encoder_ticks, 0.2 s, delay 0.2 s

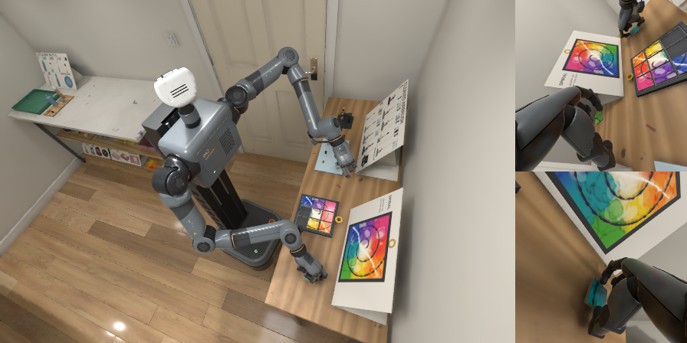R joints 17 21 -36 89 -17 -74 40, 598 -211 13, 2 -41 -91, 100 -6 5, 25, tips 17 18 108, 27 75 109, 6 44 70, -13 41 62. L joints 65 89 -95 119 37 -18 29, 573 265 138, 29 16 -94, -65 75 -7, 36, tips 17 -10 114, 27 -82 115, 6 -44 75, -13 -41 66. Torso joints 730. Base. Camera 709 -417 1120, -42 42 -81, 85 49 -19
2240,2286,1637,3059,1854,1201,2507,25,17,18,108,27,75,109,6,44,70,-13,41,62,2786,3065,973,3405,2464,1841,2372,36,17,-10,114,27,-82,115,6,-44,75,-13,-41,66,730,0,0,2048

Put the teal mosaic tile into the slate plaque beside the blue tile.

2215,2320,1621,3153,1893,1225,2418,10,18,25,107,26,67,107,6,44,65,-13,42,58,2786,3065,973,3404,2465,1842,2372,36,17,-11,113,27,-82,114,6,-44,74,-13,-41,66,730,0,0,2048
